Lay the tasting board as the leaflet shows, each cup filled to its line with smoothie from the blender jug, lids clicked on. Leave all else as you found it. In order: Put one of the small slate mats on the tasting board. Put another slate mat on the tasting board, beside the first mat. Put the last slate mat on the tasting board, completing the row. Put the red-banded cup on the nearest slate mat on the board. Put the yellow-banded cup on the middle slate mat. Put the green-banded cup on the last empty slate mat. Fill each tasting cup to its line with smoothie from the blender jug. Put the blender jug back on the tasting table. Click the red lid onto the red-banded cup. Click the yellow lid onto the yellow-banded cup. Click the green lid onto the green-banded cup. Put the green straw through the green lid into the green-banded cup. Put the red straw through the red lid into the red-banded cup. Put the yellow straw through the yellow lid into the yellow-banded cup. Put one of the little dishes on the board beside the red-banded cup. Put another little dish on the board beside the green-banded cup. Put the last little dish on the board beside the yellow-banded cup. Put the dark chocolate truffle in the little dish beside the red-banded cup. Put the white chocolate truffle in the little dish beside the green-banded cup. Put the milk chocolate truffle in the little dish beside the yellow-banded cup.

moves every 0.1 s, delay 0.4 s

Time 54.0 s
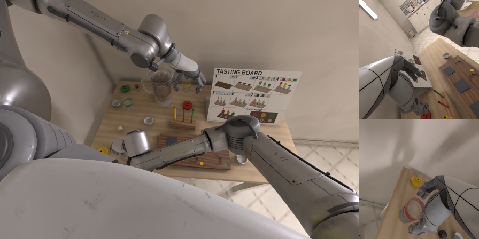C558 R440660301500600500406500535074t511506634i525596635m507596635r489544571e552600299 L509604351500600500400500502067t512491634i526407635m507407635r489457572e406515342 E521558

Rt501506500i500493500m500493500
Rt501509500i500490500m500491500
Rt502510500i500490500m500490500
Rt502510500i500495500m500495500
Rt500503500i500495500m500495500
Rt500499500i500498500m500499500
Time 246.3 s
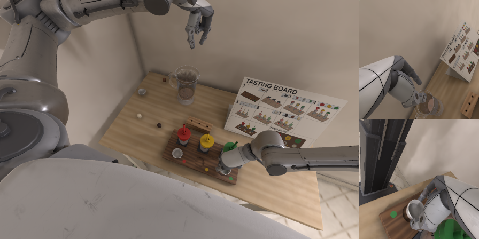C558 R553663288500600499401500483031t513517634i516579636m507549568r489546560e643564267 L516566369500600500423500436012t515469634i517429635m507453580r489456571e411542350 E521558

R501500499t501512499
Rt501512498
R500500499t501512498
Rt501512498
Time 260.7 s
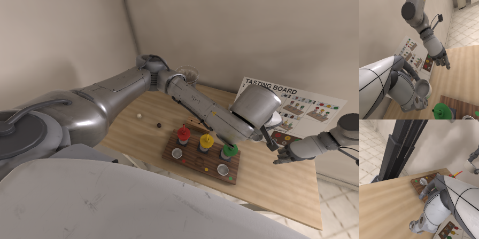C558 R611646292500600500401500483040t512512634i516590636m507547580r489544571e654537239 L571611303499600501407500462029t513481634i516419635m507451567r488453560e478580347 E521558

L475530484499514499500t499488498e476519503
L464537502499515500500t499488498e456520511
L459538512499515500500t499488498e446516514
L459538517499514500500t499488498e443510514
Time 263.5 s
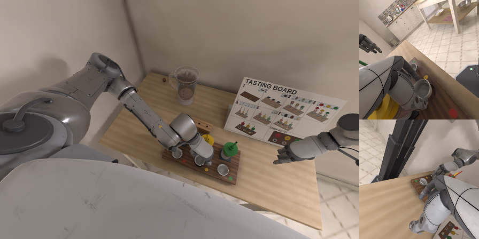C558 R612647292500600500401500483040t512512634i516590636m507547580r489544571e655537239 L526665298500600500414500550029t513481634i516419635m507451567r488453560e433582349 E521558

L498501499t498488498
Lt498488498
Lt498488498
Lt498488498
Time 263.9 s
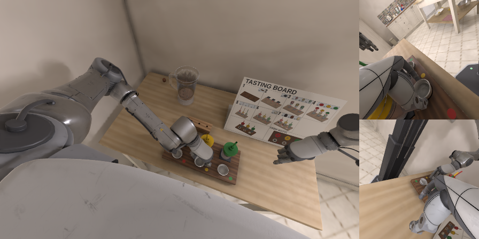C558 R612647292500600500401500483040t512512634i516590636m507547580r489544571e655537239 L526670298500600500414500550029t513481634i516419635m507451567r488453560e433586347 E521558

Lt498488498i502512498
Lt498488498
Lt498488498
Lt498488498
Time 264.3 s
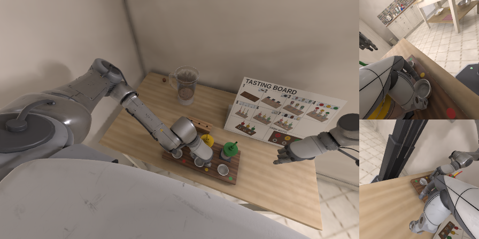C558 R612647292500600500401500483040t512512634i516590636m507547580r489544571e655537239 L526670298500600500414500550029t513481634i516419635m507451567r488453560e433586347 E521558

Lt498488498
Lt498488498
Lt499491499i501509499
Lt499497500i500503500
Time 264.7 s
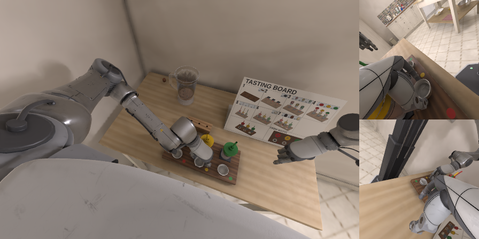C558 R612647292500600500401500483040t512512634i516590636m507547580r489544571e655537239 L526670298500600500414500550029t513481634i517419635m507451567r488453560e433586347 E521558

Lt500501500i500499500
hold
Li500499500
Lt500501500
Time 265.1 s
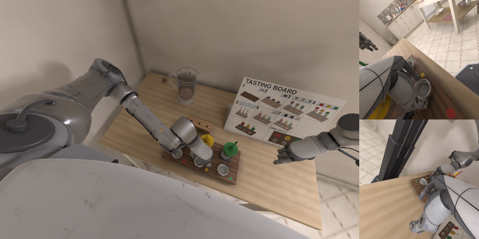C558 R612647292500600500401500483040t512512634i516590636m507547580r489544571e655537239 L526670298500600500414500550030t513481634i517419636m507451567r488453560e433586347 E521558

Lt499503500i500497500
Lt499506500i500493500m500501504r500501503
Lm500502507r501503507
Lt499502500i499497500m500502508r501503507
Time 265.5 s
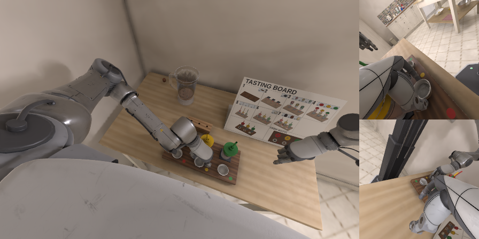C558 R612647292500600500401500483040t512512634i516590636m507547580r489544571e655537239 L526670298500600500414500550032t513483634i517417636m507451567r488453560e433586347 E521558

L498498500m500500507r500502506
L499487501m500500505r500500504
L501475500499500499500r500500503
L507464492498502495500m500500502
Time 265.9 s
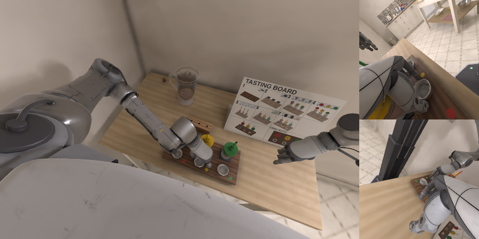C558 R612647292500600500401500483040t512512634i516590636m507547580r489544571e655537239 L526670298500600500414500550040t512488634i517411636m507453572r489455564e433586347 E521558

L514458484498504491500
L521456482498503487500
L526457485498502485500
L529459492499499484500
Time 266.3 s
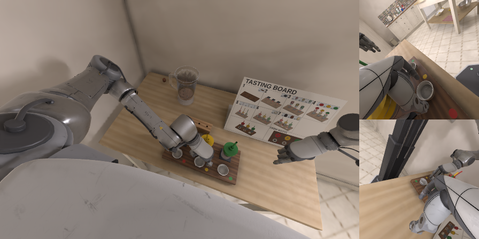C558 R612647292500600500401500483040t512512634i516590636m507547580r489544571e655537239 L527665298500600500414500550040t512488634i516411636m507453579r489456570e433583348 E521558

L531460498499497482500
L530464505500494482500
L527467512501491482500
L523471520501489483500
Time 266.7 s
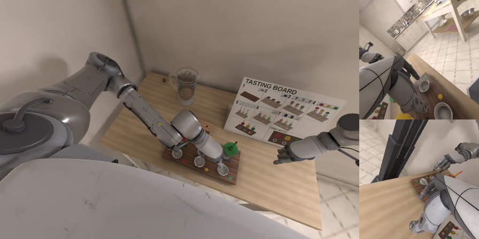C558 R612647292500600500401500483040t512512634i516590636m507547580r489544571e655537239 L536647292517599497417516554040t512488634i516411636m507453580r489457571e433582349 E521558

L518474525501488484500
L513477530501486486500
L509479534501484487500
L503482537501483489500
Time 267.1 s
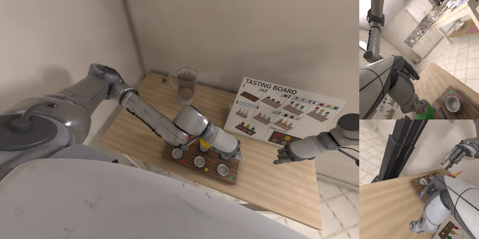C558 R612647292500600500401500483040t512512634i516590636m507547580r489544571e654537239 L550631294540591499420536547040t512488634i516411636m507453580r489457571e431591344 E521558

L497485539501482491500
L491488540500481494500e486521477
L487491540498481495500e487518479
L483494539497480496500
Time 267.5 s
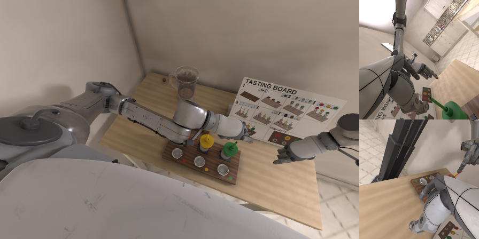C558 R612647292500600500401500483040t512512634i516590636m507547580r489544571e655537239 L557620307557582509421551532040t512488634i516411636m507453580r489457571e426602335 E521558

L479496537496480498500
L476498534495481499500
L474500532494482500500
L472503529493482500500
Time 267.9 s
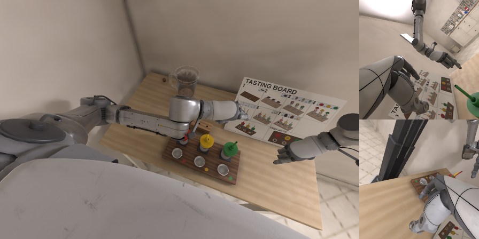C558 R612646292500600500401500483040t512512634i516590636m507547580r489544571e655537239 L555614324560577523420559511040t512488634i516411636m507453580r489457571e420610326 E521558

L471504526492482500500
L470505523491482501500
L470506521490483501500e490503489
L469509518489483502500
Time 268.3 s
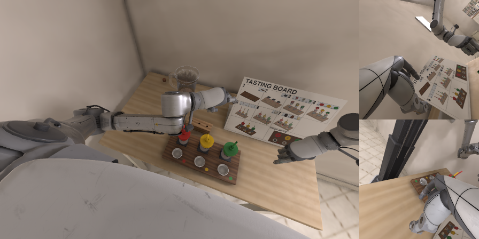C558 R612646292500600500401500483040t512512634i516590636m507547580r489544571e655537239 L545613339554578532422560485040t512488634i516411636m507453580r489457571e415615318 E521558

L467511515489484502500
L466514513489484502500
L464517512489484503500
L463521509489484504500
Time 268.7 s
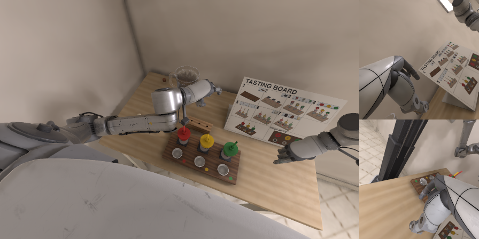C558 R612646292500600500401500483040t512512634i516590636m507547580r489544571e655537239 L533615349546582534429556459040t512488634i516411636m507453580r489457571e410618312 E521558

L461525507489484505500
L460529505489485505500e484499483
L458532503489485506500e483497483
L457535500489486507500e483498482
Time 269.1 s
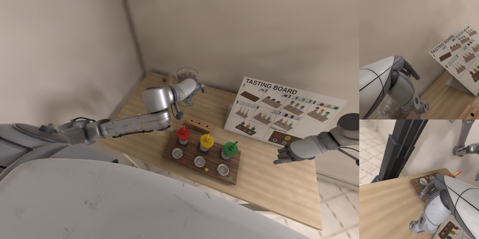C558 R612646292500600500401500483040t512512634i516590636m507547580r489544571e655537239 L519621355536589528439546435040t512488634i516411636m507453580r489457571e405619306 E521558

L458536497490487508500e484498483
L459537495491489509500e485498484
L460537493491491509500e486497484
L463536491492492509500e487496485
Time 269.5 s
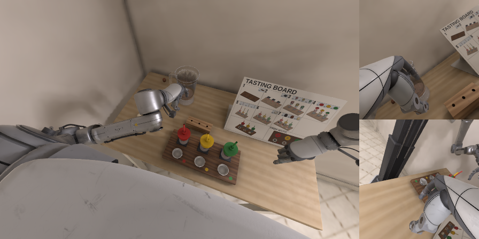C558 R612646292500600500401500483040t512512634i516590636m507547580r489544571e655537240 L503633357525595520453530417040t512488634i516411636m507453580r489457571e398619298 E521558

L466533490493493509500
L471527491494495508500
L478520492495497506500
L488511495
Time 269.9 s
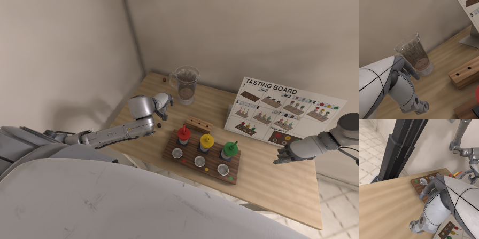C558 R612646292500600500401500483040t512512634i516590636m507547580r489544571e655537240 L485648355512599509465513407040t512488634i516411636m507453580r489457571e390617290 E521558

hold
hold
hold
hold
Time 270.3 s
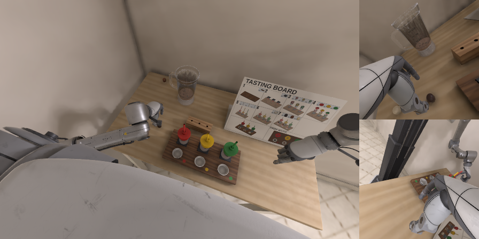C558 R612646292500600500401500483040t512512634i516590636m507547580r489544571e655537240 L473660351501600501471501404040t512488634i516411636m507453580r489457571e386616285 E521558

L500508499i500501500
L500517499t500497500i500505500
L500521499t501493500i500508500
L499521499t501491500i500505500
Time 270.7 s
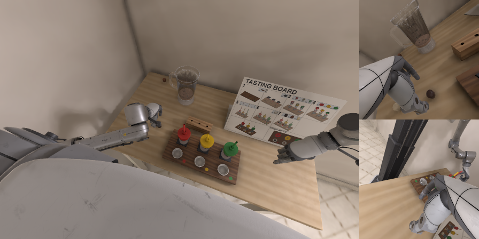C558 R612646292500600500401500483040t512512634i516590636m507547580r489544571e655537240 L472662351500600500472500404040t512488634i516411636m507453580r489457571e386616284 E521558

L499519499t501493500i500505500
L500515499t500495499i501510498m500500499
L499508499t499503500i500502500m499500500
Lt500501500
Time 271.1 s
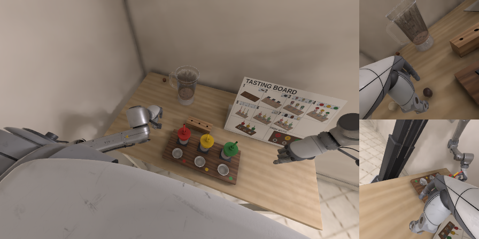C558 R612646292500600500401500483040t512512634i516590636m507547580r489544571e655537240 L472667351500600500472500404034t513485634i516416636m507453580r489457571e387618282 E521558

Lt500500501m500500501
hold
Lt500499500i500503500
Lt501496500i500507500
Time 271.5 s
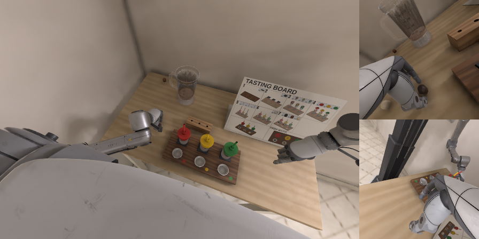C558 R612646292500600500401500483040t512512634i516590636m507547580r489544571e655537240 L472674351500600500471500404024t514479634i517424635m507453580r489457571e389619280 E521558

Lt501493500i500510500
Lt501490500i500510500
Lt502490500
Lt501495500i500503499
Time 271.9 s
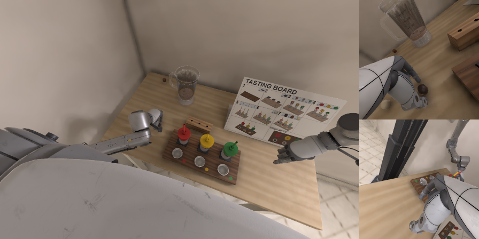C558 R612646292500600500401500483040t512512634i516590636m507547580r489544571e655537240 L472674351500600500472500404025t514479634i516421636m507453580r489457571e388619280 E521558

Lt500497499i501507498m500500499
Lt500493498i502512497m500500497r500500497
L500498499t501490497i502513496m500500496
L501489498500499500500t501489497m500500496r500500497
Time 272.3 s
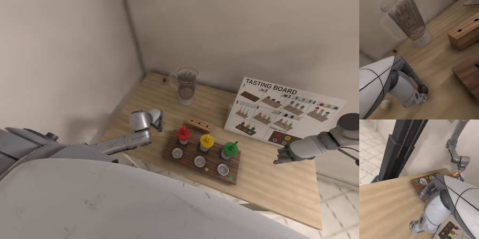C558 R612646292500600500401500483040t512512634i516590636m507547580r489544571e655537240 L472674351500600500472500404011t515470635i516432636m507453580r489457571e388619280 E521558

L502479495500497500500t501487497i502512497m500500497r500500497e500498506
L505474486500492500500t501487497m500500497r500500497
L508475476500486500500t501487497m500500497r500500497
L510482469500482500500t501487497i501512496m500500497r500499497
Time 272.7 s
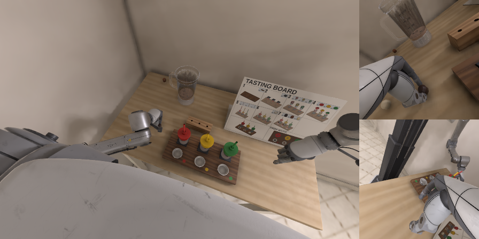C558 R612646292500600500401500483040t512512634i516590636m507547580r489544571e655537240 L472674351500600500472500404010t515470634i517434635m507453578r489456569e388619280 E521558

L511490467500481501500t501487497m500500497r500499497
L514496467500480501500t501488497m500500497r500499497
L517499468499480501500e542526479
L519499469499480501500t501488497m500499497r500499499e544523481
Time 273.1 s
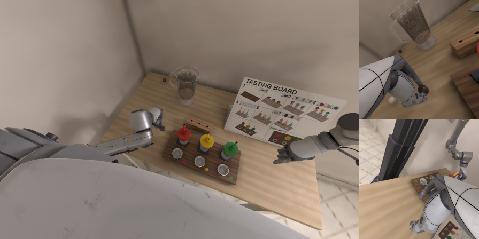C558 R612646292500600500401500483040t512512634i516590636m507547580r489544571e655537239 L474664345501600500483500401010t515470634i517434636m507453574r489456565e391622278 E521558

L520500470500481501500e547521478
L521500468500481500500t501488497r500498499e554520465
L521499466500481500500e555516460
L522499463499483501500e549510466
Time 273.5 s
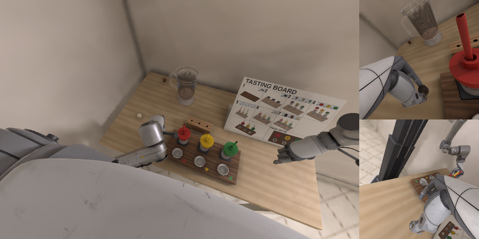C558 R612646293500600500401500483040t512512634i516590636m507547580r489544571e655537240 L480662332501600500511500401010t515470634i517435636m507453570r489455561e406633268 E521558

L523499464499486501500e542505472
L522497474500492500500e536502476
L518495484500497500500e531501479
L510496492e520500488
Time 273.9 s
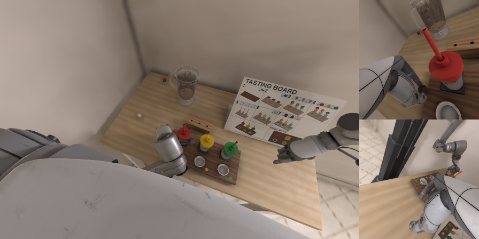C558 R612646292500600500401500483040t512512634i516590636m507547580r489544571e655537240 L488661319501600501538500408010t515470634i517435636m507452568r489453560e426641254 E521558

hold
hold
hold
L499499500
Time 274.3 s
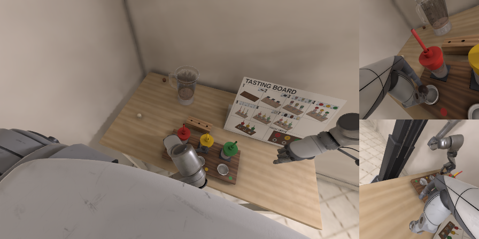C558 R612646293500600500401500483040t512512634i516590636m507547580r489544571e654537240 L497660308500600501550501414010t515470634i517435636m507452568r489453560e441642244 E521558

hold
hold
hold
hold
